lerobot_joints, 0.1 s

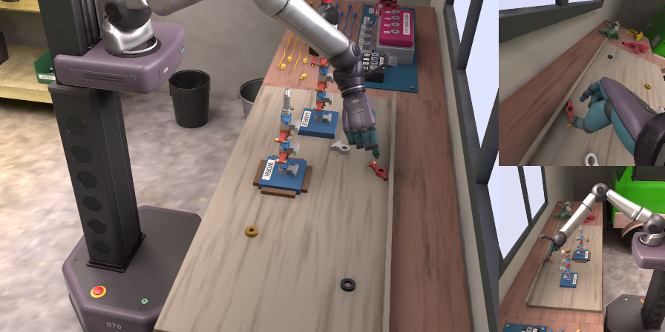R joints 17 67 37 80 83 -61 -26, 691 -47 98, 36 6 -93, 14 -99 0, 22, tips 15 21 124, 15 73 126, 6 43 74, -10 40 66, -22 39 60. Torso joints 705. Base. Camera 663 -1207 864, -19 78 -59, 97 24 0
{"j1.pos": 17.4, "j2.pos": 66.9, "j3.pos": 36.7, "j4.pos": 80.3, "j5.pos": 82.9, "j6.pos": -60.6, "j7.pos": -26.0, "grip.pos": 23, "thumb_x.pos": 15.4, "thumb_y.pos": 21.1, "thumb_z.pos": 124.4, "index_x.pos": 15.4, "index_y.pos": 72.8, "index_z.pos": 125.7, "middle_x.pos": 6.2, "middle_y.pos": 43.2, "middle_z.pos": 74.1, "ring_x.pos": -9.9, "ring_y.pos": 40.2, "ring_z.pos": 66.0, "little_x.pos": -21.6, "little_y.pos": 39.4, "little_z.pos": 59.8, "t1.pos": 704.9, "forward.pos": 0.0, "left.pos": 0.0, "turn_left.pos": 0.0}

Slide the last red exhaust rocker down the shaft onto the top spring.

{"j1.pos": 13.0, "j2.pos": 71.9, "j3.pos": 36.5, "j4.pos": 70.3, "j5.pos": 88.4, "j6.pos": -68.4, "j7.pos": -22.9, "grip.pos": 23, "thumb_x.pos": 15.5, "thumb_y.pos": 21.0, "thumb_z.pos": 124.4, "index_x.pos": 15.4, "index_y.pos": 72.6, "index_z.pos": 125.7, "middle_x.pos": 6.2, "middle_y.pos": 43.2, "middle_z.pos": 74.3, "ring_x.pos": -9.9, "ring_y.pos": 40.1, "ring_z.pos": 65.6, "little_x.pos": -21.4, "little_y.pos": 39.5, "little_z.pos": 59.8, "t1.pos": 704.9, "forward.pos": 0.0, "left.pos": 0.0, "turn_left.pos": 0.0}
